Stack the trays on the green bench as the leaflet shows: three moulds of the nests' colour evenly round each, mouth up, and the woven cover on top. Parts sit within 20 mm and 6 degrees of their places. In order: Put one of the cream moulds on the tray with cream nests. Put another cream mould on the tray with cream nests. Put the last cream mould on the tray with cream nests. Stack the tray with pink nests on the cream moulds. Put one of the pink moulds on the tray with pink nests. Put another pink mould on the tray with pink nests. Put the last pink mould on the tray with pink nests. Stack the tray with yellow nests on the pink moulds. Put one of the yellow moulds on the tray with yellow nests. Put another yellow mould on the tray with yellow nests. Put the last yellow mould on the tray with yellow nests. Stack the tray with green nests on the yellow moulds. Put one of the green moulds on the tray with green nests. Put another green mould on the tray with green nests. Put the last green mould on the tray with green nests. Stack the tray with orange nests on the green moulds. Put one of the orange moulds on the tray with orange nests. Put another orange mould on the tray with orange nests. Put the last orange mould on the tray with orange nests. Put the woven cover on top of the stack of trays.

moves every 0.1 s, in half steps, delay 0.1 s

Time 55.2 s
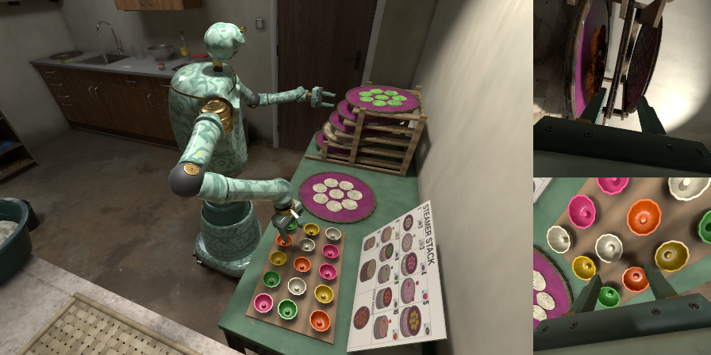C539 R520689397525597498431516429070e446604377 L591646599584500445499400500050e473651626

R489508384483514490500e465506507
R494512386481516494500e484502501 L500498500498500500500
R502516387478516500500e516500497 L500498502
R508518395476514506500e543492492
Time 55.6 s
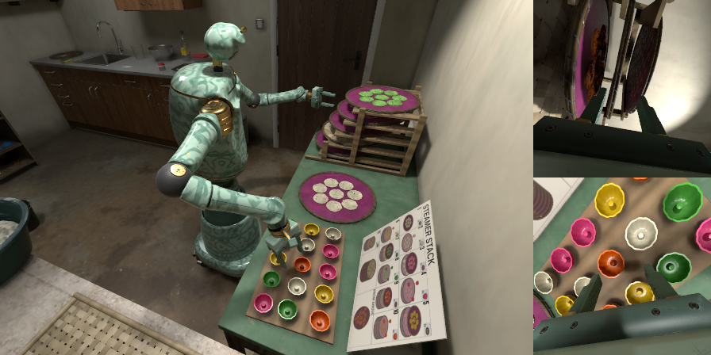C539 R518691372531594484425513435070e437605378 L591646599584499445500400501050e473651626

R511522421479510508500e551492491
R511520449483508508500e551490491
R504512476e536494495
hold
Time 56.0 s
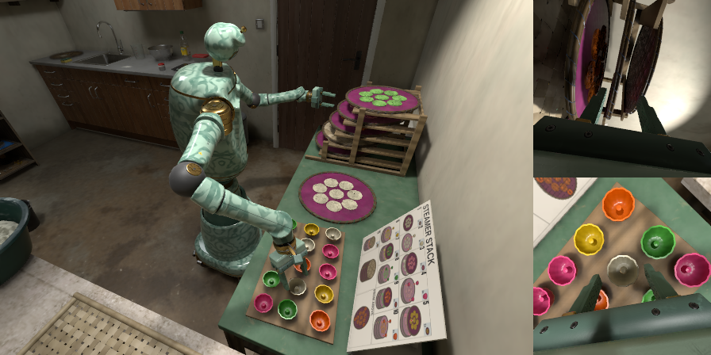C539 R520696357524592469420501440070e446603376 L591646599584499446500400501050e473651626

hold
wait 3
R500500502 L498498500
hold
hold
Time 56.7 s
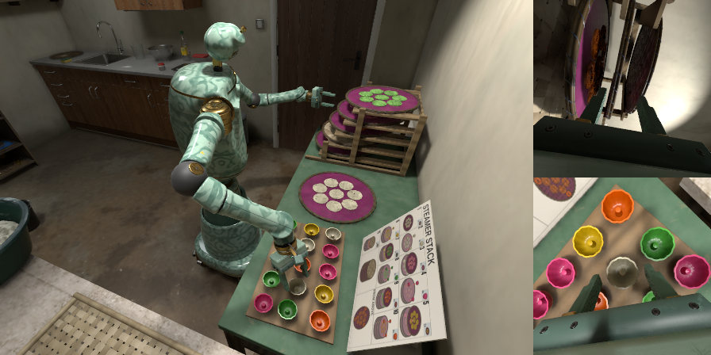C539 R520696357524592469420501440070e448603376 L591646599584499446500400501050e473651626

L498500502
hold
hold
R504516496
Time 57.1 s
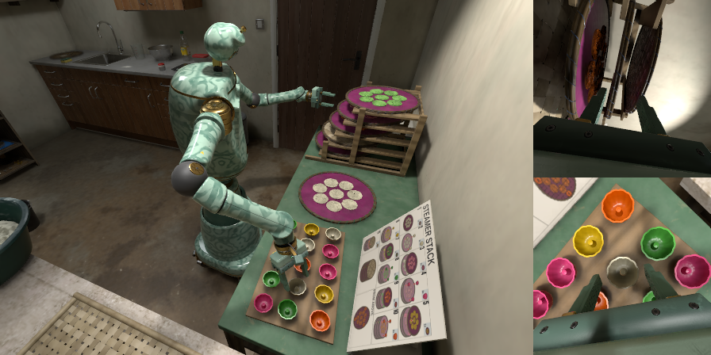C539 R520696357524592469420501440070e448603376 L591646599584499446500400501050e472651626

R507532493
R509538493498500502500e546498498
R506534495e540496498
R502524498e526500502
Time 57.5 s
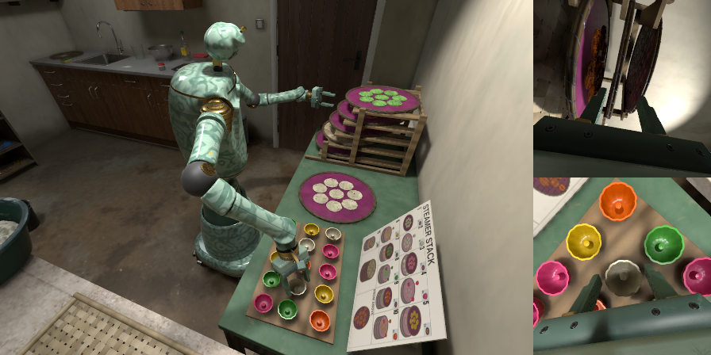C539 R522703356523592468420500440070e454603376 L591646599584499446500400501050e472651626

R500512500
R500504500
hold
hold
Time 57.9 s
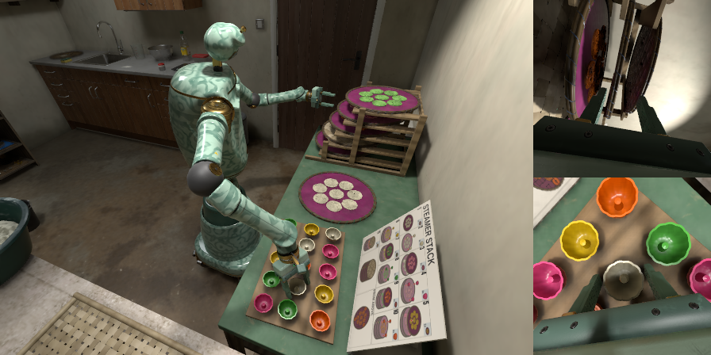C539 R522706356523592468420499440070e458603376 L591646599584499446500400501050e472651626

R500498500500500500470
hold
R498500500
hold
R498498500500500500490
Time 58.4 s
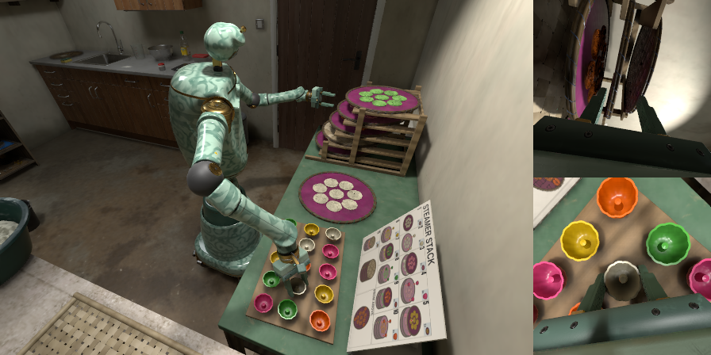C539 R522706356523592468420499440051e458603376 L591646599584499446500400501050e472651626

R496480500500498500490
R492454501500496498490
R482428502502492500490
R474410504502488500500 L498498500
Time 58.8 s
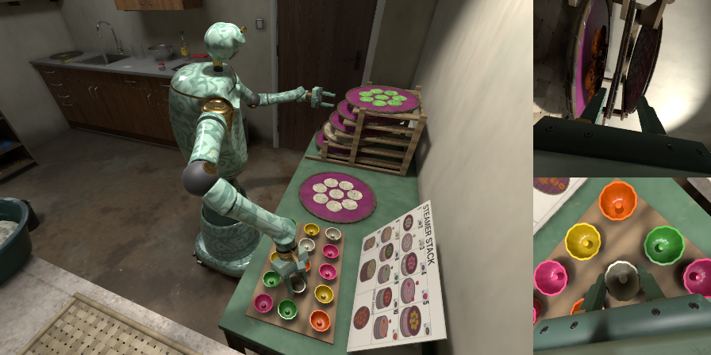C539 R521701356524592468421500439049e453602376 L591646599584499446500400501050e473651626

R473400513500482502500
R478398524500478502500
R492402541500478504500e447478513
R505410556499478506500
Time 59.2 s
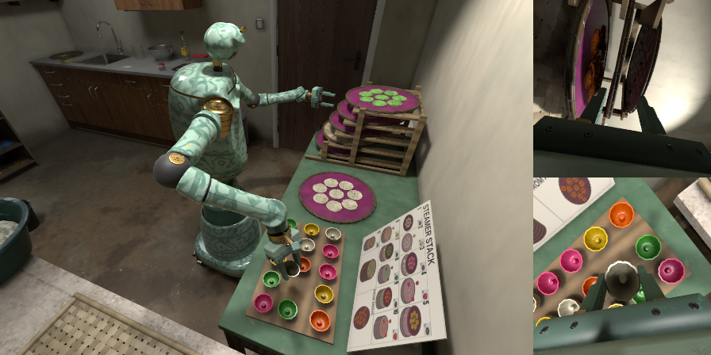C539 R516681359527592472429500430049e436596378 L590646599584499446500400501050e472651626

R522424568499478506500
R537438579499480508500
R548452584499482508500
R556464587499484508500
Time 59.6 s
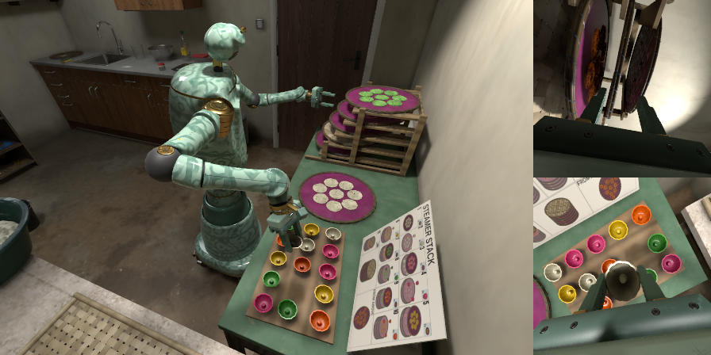C539 R520664373527593475441496420049e435592379 L590646599584499446500400501050e472651626

R560472589499486508500
R562478587499488508500
R564482586499490506500
R566486586499490506500
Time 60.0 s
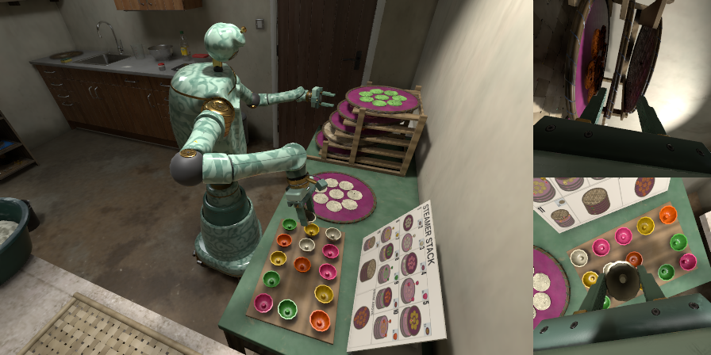C539 R532657391524594477450491414049e452595376 L591646599584499446500400501050e472651626

R566490586499490506500
R566492584499492506500e609530524
R568494586500492504500e605520532
R568496586500490504500
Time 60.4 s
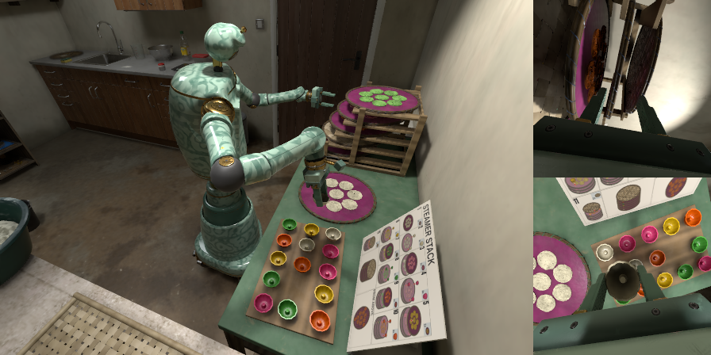C539 R546655410521595477456488411049e475602379 L591646599584499446500400501050e472651626

R568500584500490504500
R568502584500492504500e596502557
R566506586502492504500e590484562
R566508586502492504500e582476567
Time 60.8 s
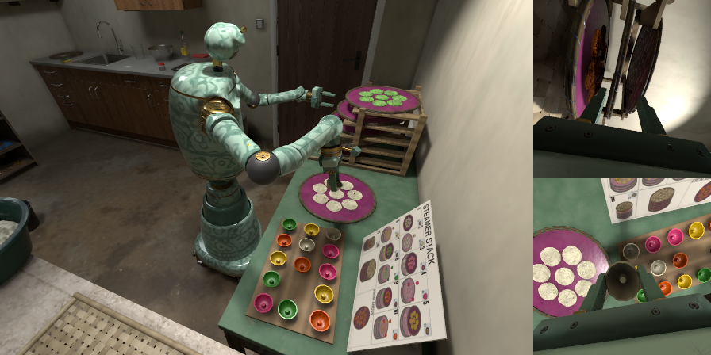C539 R561655429518596478463487408049e497605390 L591646599584499446500400501050e472651626

R568512584502492502500e575486571
R568516584504492502500
R566522584506490499500e559502575
R566528582508490497500
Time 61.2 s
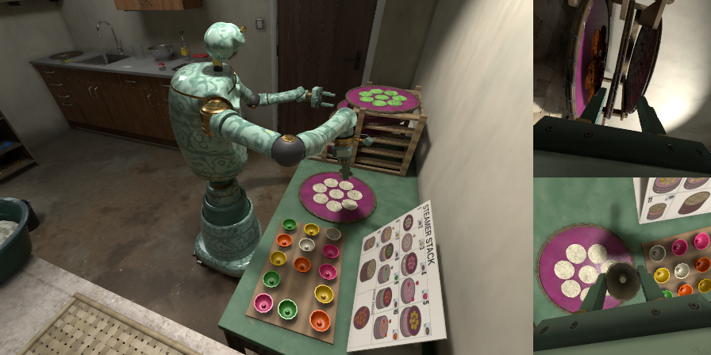C539 R575657447516597481468487406049e514602406 L591646599584499446500400501050e472651626

R564534581510490495500
R560544581512490495500
R555556577513488491500
R551566576513486487500
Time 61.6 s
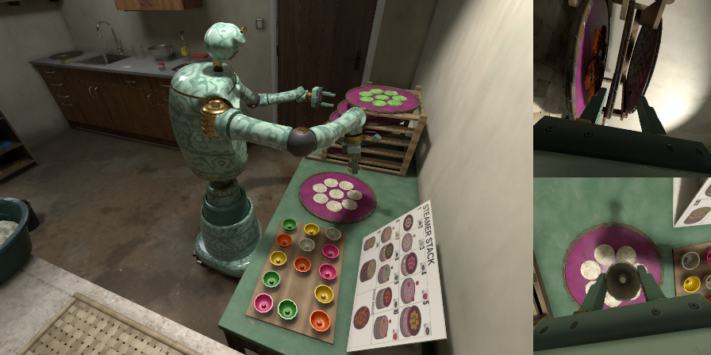C539 R589665465518598488475493403049e524606423 L591646599584499446500400501050e472651626

R545574570512486483500
R540578567510484481500
R536580569506480479500
R532578569500478482500
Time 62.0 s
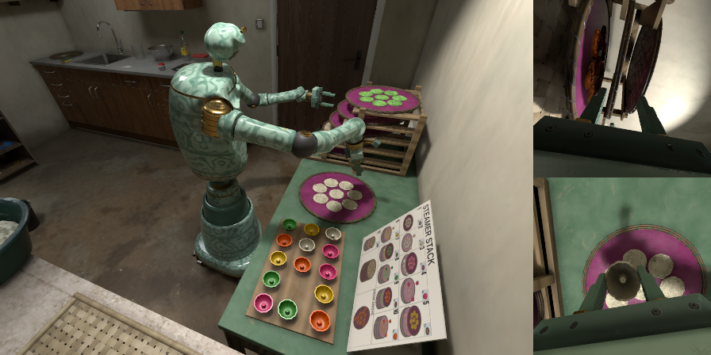C539 R599680481528596498485502401049e527616436 L591646599584499446500400501050e472651626

R525574558497480484500
R520570542493484489500
R510562523495490492500
R503548510498494496500
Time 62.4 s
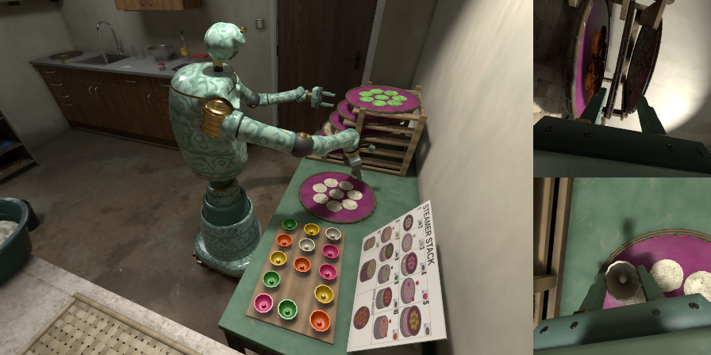C539 R604696494538593501500501400049e527626452 L591646599584499446500400501050e472651626

R502526498
R500508498
hold
hold
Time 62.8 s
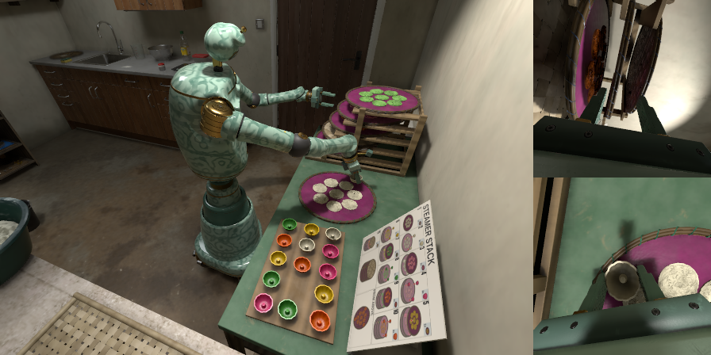C539 R605702496539592501502500400049e525629457 L591646599584499446500400501050e472651626

R500500498
hold
R502506502
R509516509
R511518511
R505514506
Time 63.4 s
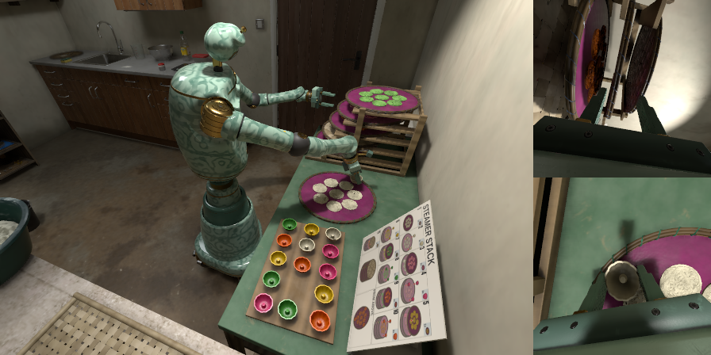C539 R606704496539592501502500400049e525630461 L591646599584499446500400501050e472651626

R500508500500500500521
hold
hold
hold
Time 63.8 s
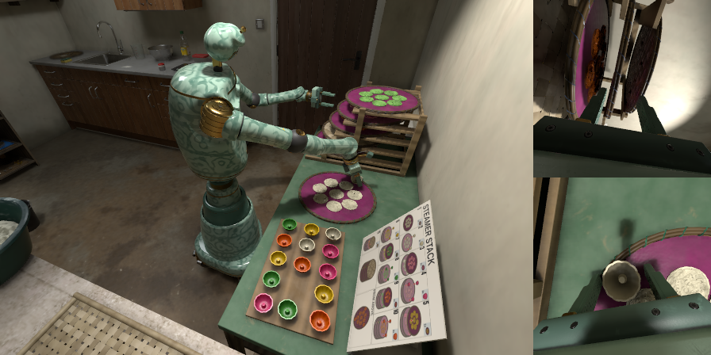C539 R607706497539592501502500400069e524630466 L590646599584499446500400501050e472651626

R500490500
R500466500
R497454492500502500500
R490464477502504504500
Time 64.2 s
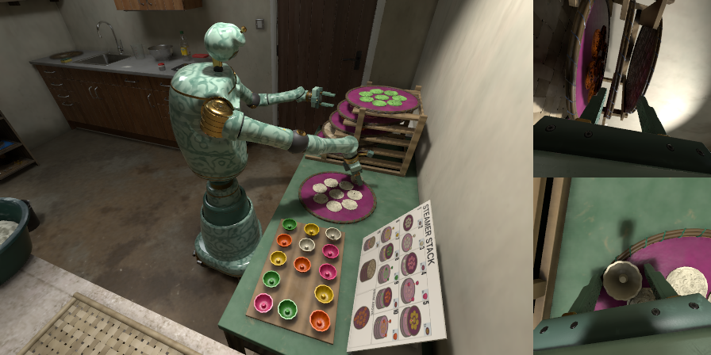C539 R607703497539592501502500400070e525629463 L591646599584499446500400501050e472651626

R478478454507508507500
R467486427509514511500
R459492407511518515500
R453496402516520517500
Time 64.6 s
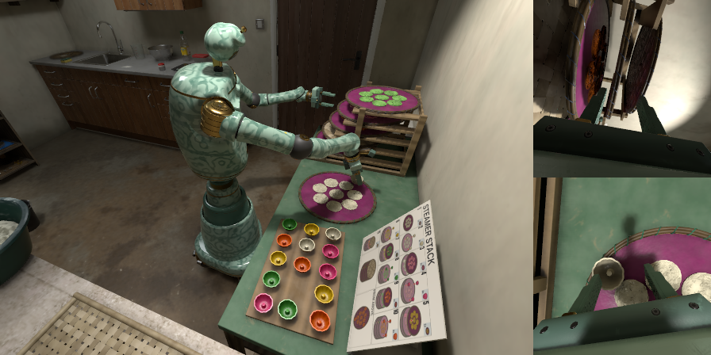C539 R603697488535594502496504400070e526626446 L591646599584499445500400501050e472651626

R447498404516520517500
R443500405514520517500
R439500407514520517500
R437498407514520517500
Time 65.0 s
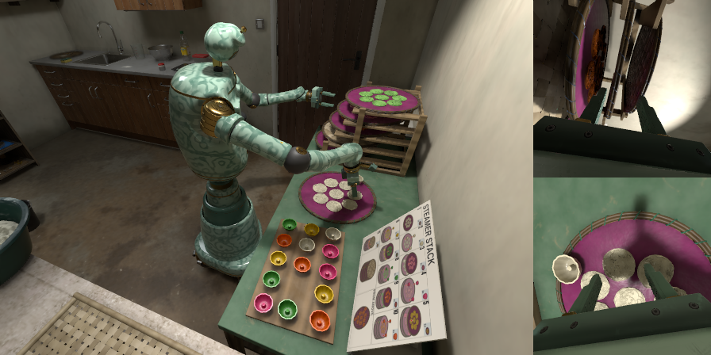C539 R593697467525597507481512403070e520625423 L591646599584499445500400501050e472651626

R437498409512520517500
R435500410511518515500
R432500412509518515500
R430500414507518515500
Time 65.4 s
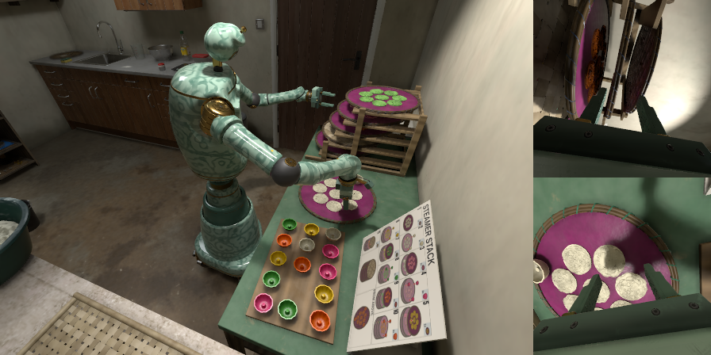C539 R580697448516598513466518408070e510623406 L591646599584499445500400501050e472651626

R428500416507516515500
R426502416505516514500
R424500417503516514500
R422498419501514514500
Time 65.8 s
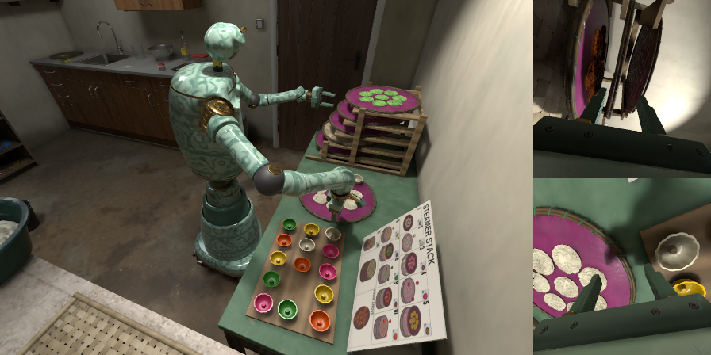C539 R565697430508598517453518414070e497620393 L591646599584499445500400501050e472651626

R422496421499510514500
R422494419495508514500
R422494419494506517500
R425494423492504517500
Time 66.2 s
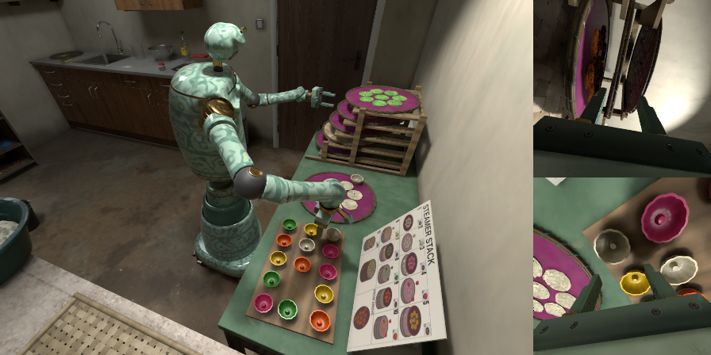C539 R548697412499599515444512418070e484614384 L591646599584499445500400501050e472651626

R438496433489502513500
R453504452491502509500
R471508471495500507500
hold
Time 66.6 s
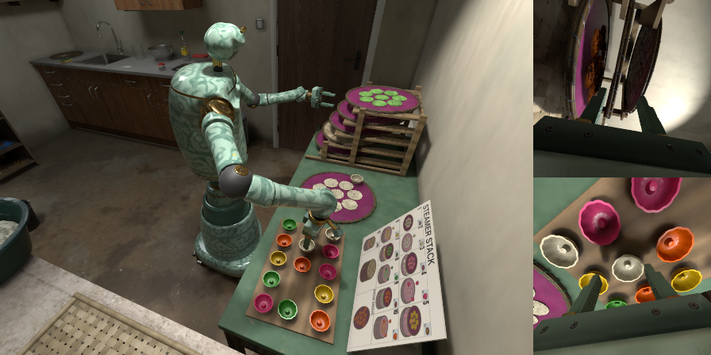C539 R535697398491599509441502419070e476610380 L590646599584499445500400501050e472651626

hold
hold
R496514504
R495530509
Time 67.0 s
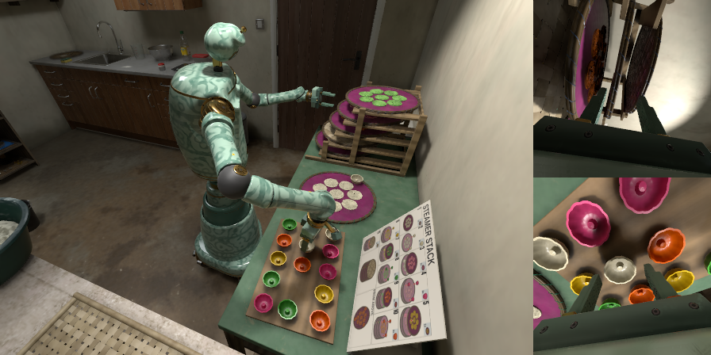C539 R534697397489599508442500419070e475610380 L591646599584499446500400501050e472651626

R495538509
R496534504
R498522502
R498512502
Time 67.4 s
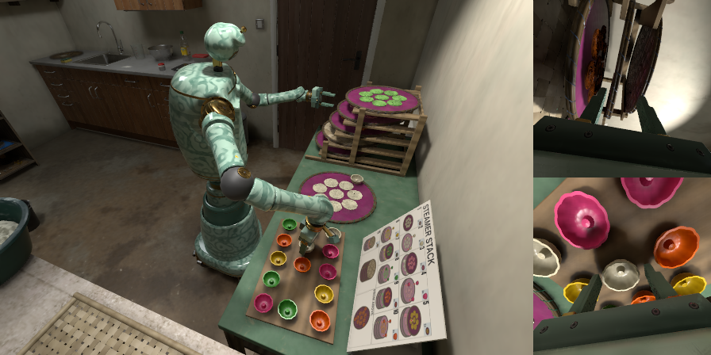C539 R533705398489599508442500419070e477612381 L591646599584499446500400501050e472651626

hold
hold
hold
R500500498498500500470
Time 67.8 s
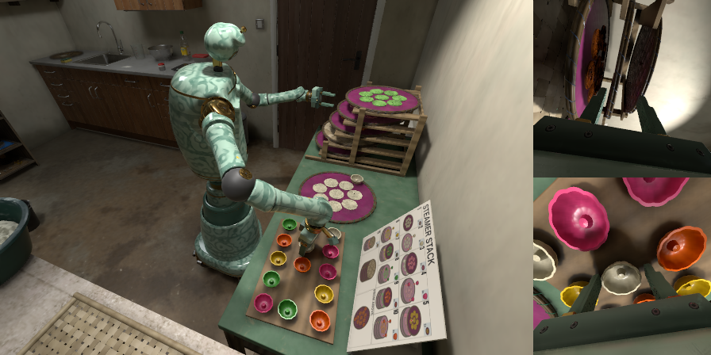C539 R533706398489599508442500419070e478613381 L591646599584499446500400501050e472651626

hold
hold
hold
R501490506500500500490
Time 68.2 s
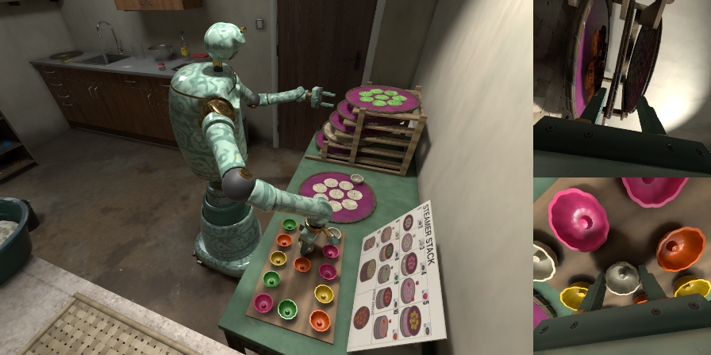C539 R533706398489599507442499419050e478613381 L591646599584499446500400501050e472651626

R503472514500500500490
R511456531496498502490
R521450554494496505490
R527454576492494505500
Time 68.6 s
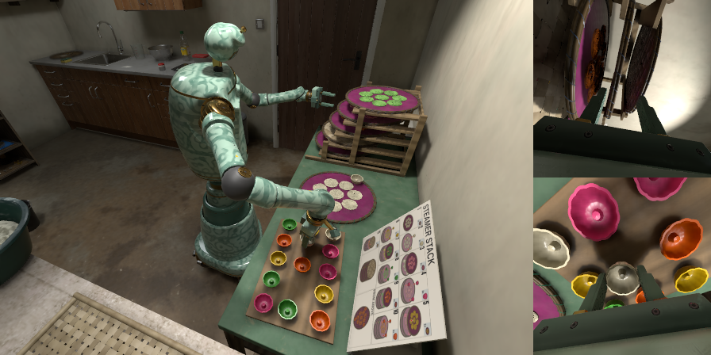C539 R535700403488599505442497418048e478612381 L590646599584499446500400501050e472651626

R528460588490494505500
R523466594490496505500
R515472597491498507500
R509482602492500505500
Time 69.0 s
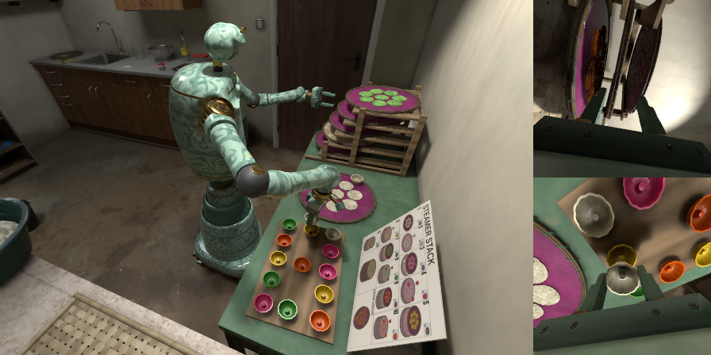C539 R540691422484599498445490417048e487614385 L591646599584499446500400501050e472651626

R506490604494504503500
R506498604
R510504604500502496500
R514510605503500492500
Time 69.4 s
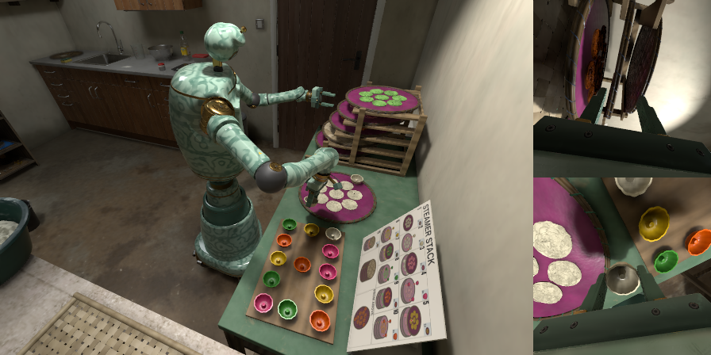C539 R541690444483598495444486418048e500618394 L591646599584499446500400501050e472651626

R518512605507500489500
R518516603509504489500
R514522603509508491500
R507528602512510495500
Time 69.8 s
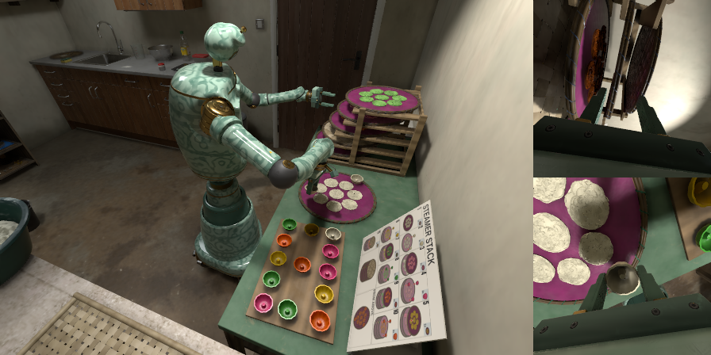C539 R545693467489599499442493419048e509624406 L591646599584499446500400501050e472651626

R501534598512514499500
R495536581510514499500
R495536555508510499500
R497528528506506499500
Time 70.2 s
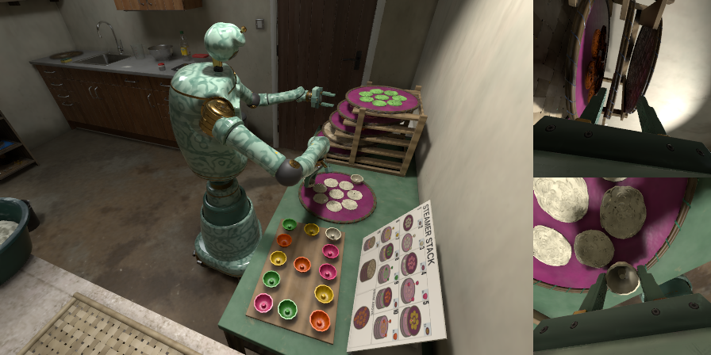C539 R545700486490599507435498424048e514632418 L591646599584499446500400501050e472651626

R497514510
hold
hold
hold
hold
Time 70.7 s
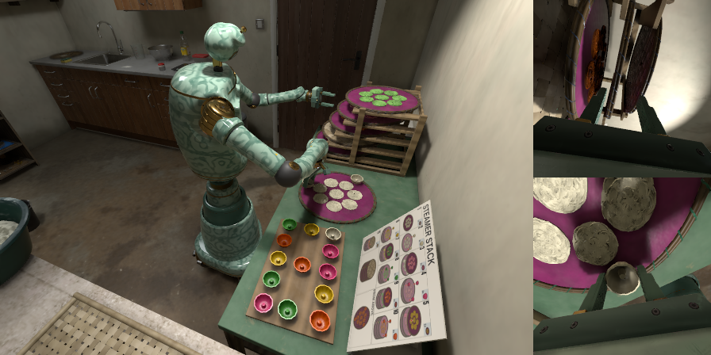C539 R544703488490599509433500426048e514635421 L591646599584499446500400501050e472651626

hold
R500498498
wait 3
R494510497
R489520493
R491520495
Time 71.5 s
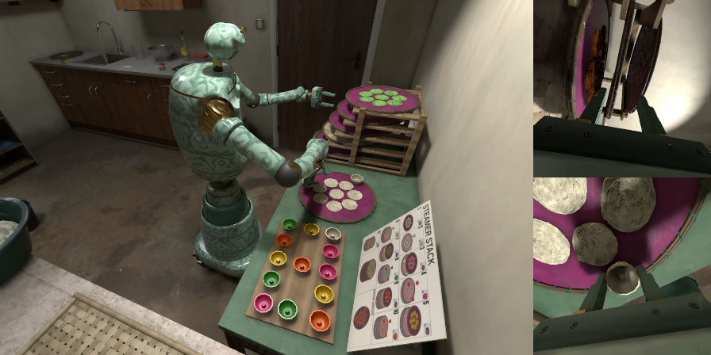C539 R544703488490599509433500426048e513636420 L591646599584499446500400501050e472651626

R496512498500500500521
hold
hold
hold
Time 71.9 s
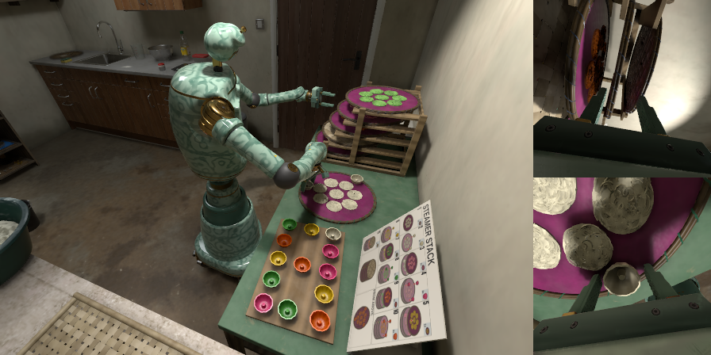C539 R543706487490599509433500426069e512637420 L591646599584499446500400501050e472651626

R500496500
R500476500
R502456496
R506460477502502500500
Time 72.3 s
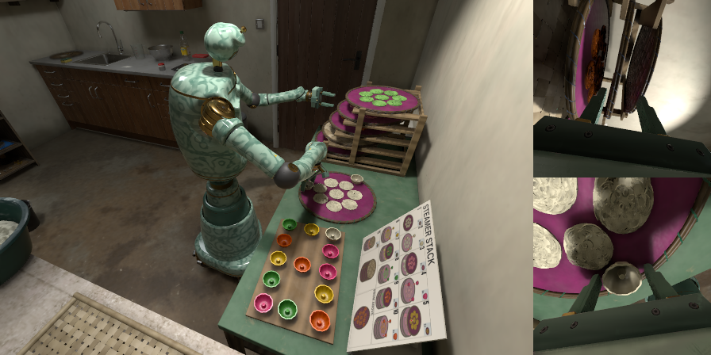C539 R543705487490599509433500426069e513636420 L591646599584499446500400501050e472651626

R514474455502506500500
R521488428502508498500
R528492409500510496500
R527494399500512496500e465484445
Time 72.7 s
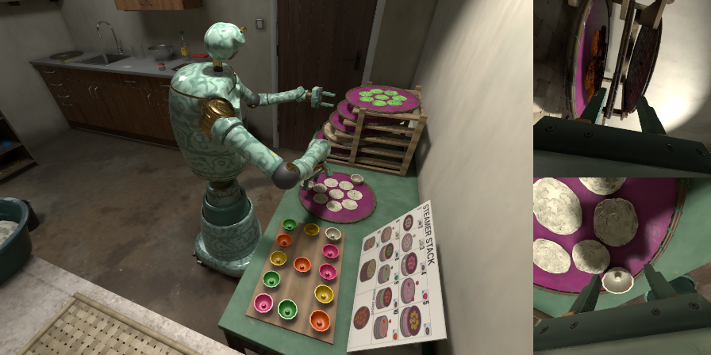C539 R546698478491599510430501428069e511631412 L591646599584499445500400501050e472651626

R526494395498512498500e463484449
R524494393496512496500
R525492395494510497500
R522494394492510497500
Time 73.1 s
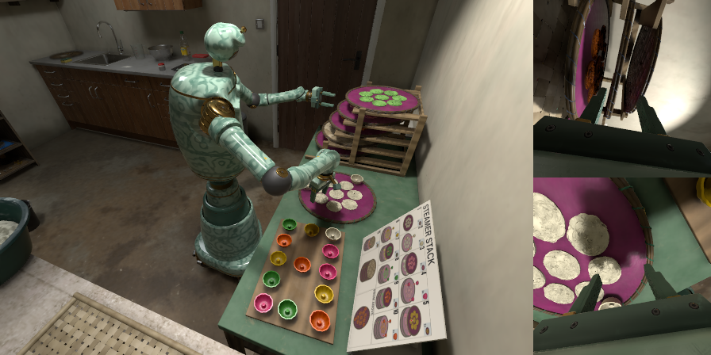C539 R552697456495599510424502435069e503627401 L591646599584499445500400501050e472651626

R523494395491510495500
R522494394491508495500
R520494394491506495500
R519494396491506495500
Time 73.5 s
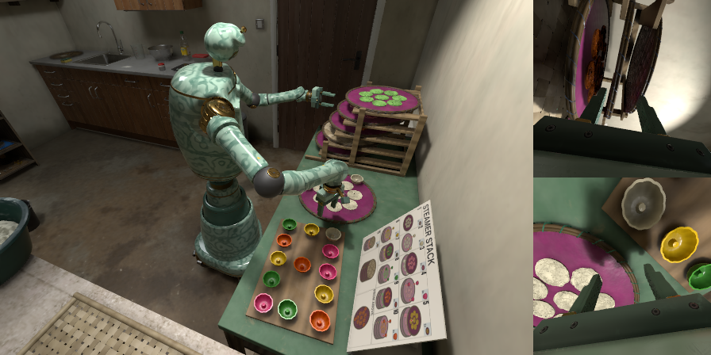C539 R557696433498600504420501440069e497623394 L591646599584499446500400501050e472651626

R515496404491506495500
R509504427492504497500
R504512453
R500510478
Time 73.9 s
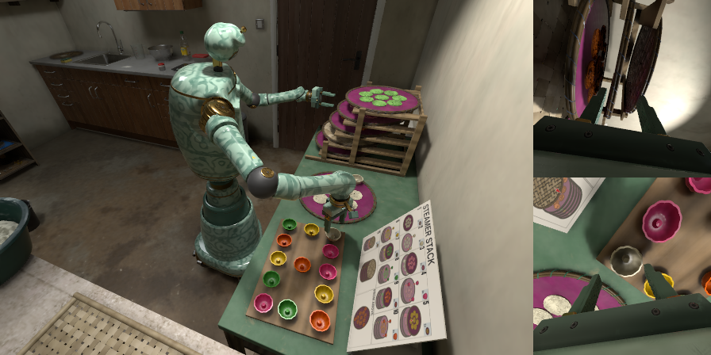C539 R561696413501600499418500443069e494620391 L591646599584499446500400501050e472651626

R499502492
R500498498498500498500
hold
hold
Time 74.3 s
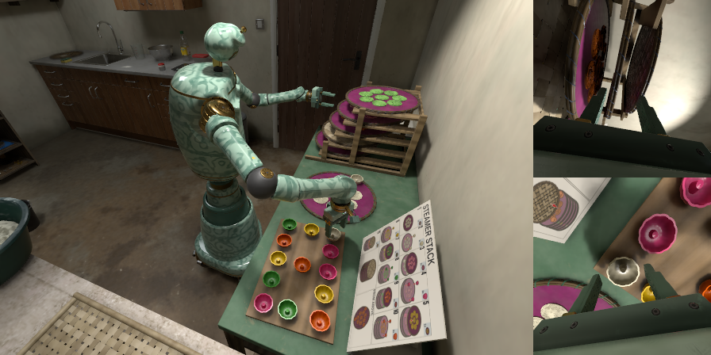C539 R561698410502600498418500443069e493620390 L591646599584499446500400501050e472651626

hold
hold
R500500502
hold
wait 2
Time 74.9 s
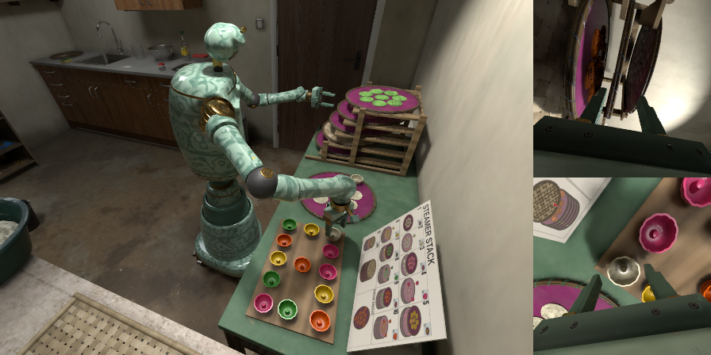C539 R561698411502600497418500443069e493620391 L591646599584499446500400501050e472651626

R498508502 L515500491
R496518504 L532504481
R496526502 L542506474
R498526502 L542506474
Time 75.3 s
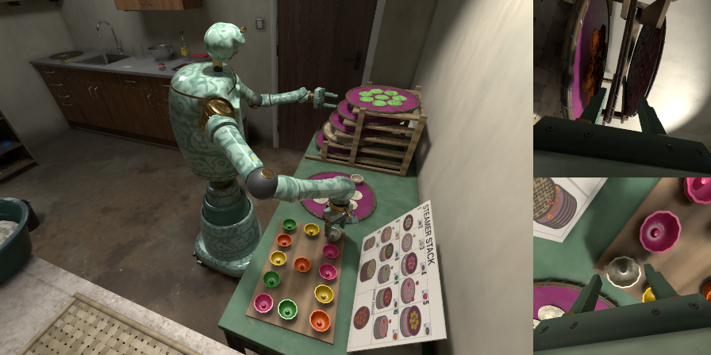C539 R561700411502600497418500443069e494621391 L595647597584499445500400501050e476651624

R498522502 L538506476
R498518502 L534504479
R498514500 L523502486
R498510500 L509500493
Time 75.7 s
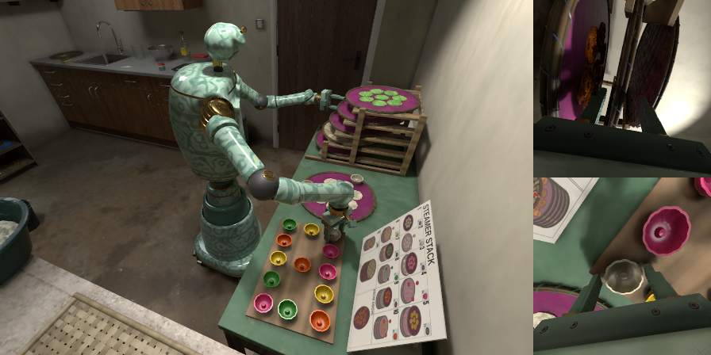C539 R561705411502600497418500443069e494623392 L603648591584499445499400501050e485650618

L502500500
hold
R500500500
R500500500500500500470 L498500500500500500460
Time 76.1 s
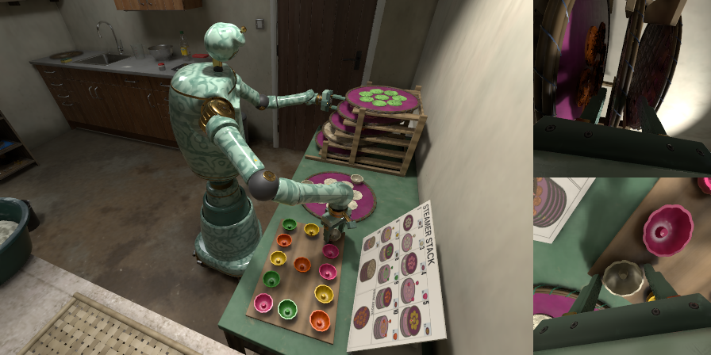C539 R561706411502600497418500443069e494624392 L604648591584499445500400501050e486650617

L498500500500500500460
L498498500500500500468
hold
R500496500500500500490 L498492500
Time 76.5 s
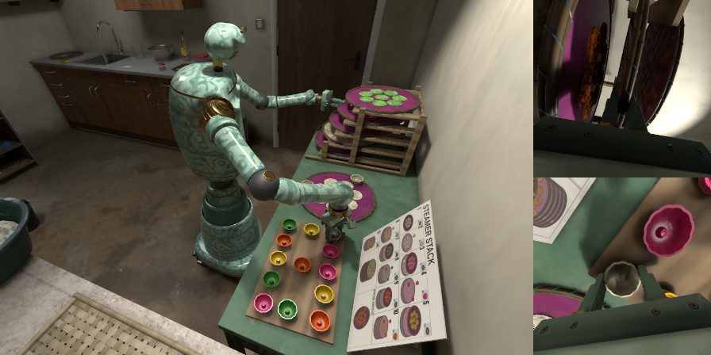C539 R561706412502600497418500443050e494624392 L604649591584500445501400500013e486650617

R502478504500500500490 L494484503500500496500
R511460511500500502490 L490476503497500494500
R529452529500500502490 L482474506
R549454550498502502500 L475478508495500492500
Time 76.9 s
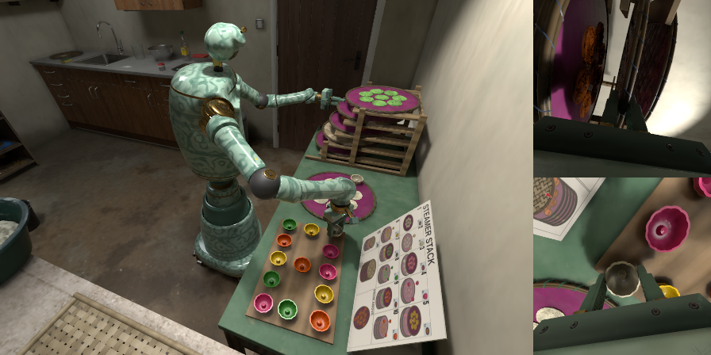C539 R563701413501600497418499443049e495622392 L603646592584500445500400500013e485649618

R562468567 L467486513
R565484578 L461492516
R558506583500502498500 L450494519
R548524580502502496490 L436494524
